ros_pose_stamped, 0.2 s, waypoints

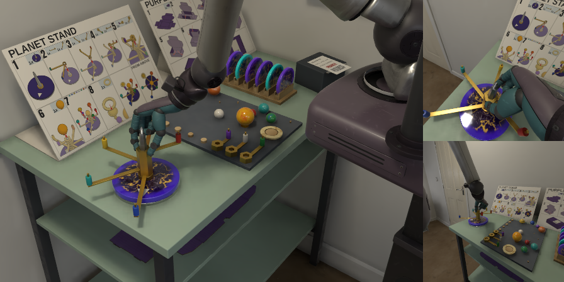R 484 289 105, -11 41 -91, 96 27 0, 13, tips 15 27 124, 15 65 125, 6 45 63, -10 43 56, -22 42 51. Base. Camera -308 833 764, 60 -57 -56, -69 -72 0
pose: {position: {x: 0.4836, y: 0.2889, z: 0.1049}, orientation: {x: -0.592, y: -0.776, z: -0.131, w: 0.174}}
gripper: {position: 0.0128}
thumb: {thumb_x: 0.0145, thumb_y: 0.0272, thumb_z: 0.1241}
index: {index_x: 0.0149, index_y: 0.0654, index_z: 0.1250}
middle: {middle_x: 0.0061, middle_y: 0.0447, middle_z: 0.0626}
ring: {ring_x: -0.0102, ring_y: 0.0431, ring_z: 0.0558}
little: {little_x: -0.0221, little_y: 0.0421, little_z: 0.0505}
base: {forward: 0.0000, left: 0.0000, turn_left: 0.000}

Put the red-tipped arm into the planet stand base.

pose: {position: {x: 0.4836, y: 0.2895, z: 0.1049}, orientation: {x: -0.592, y: -0.776, z: -0.130, w: 0.173}}
gripper: {position: 0.0000}
thumb: {thumb_x: 0.0156, thumb_y: 0.0362, thumb_z: 0.1221}
index: {index_x: 0.0159, index_y: 0.0564, index_z: 0.1230}
middle: {middle_x: 0.0061, middle_y: 0.0448, middle_z: 0.0626}
ring: {ring_x: -0.0104, ring_y: 0.0433, ring_z: 0.0557}
little: {little_x: -0.0214, little_y: 0.0413, little_z: 0.0512}
base: {forward: 0.0000, left: -0.0001, turn_left: 0.000}
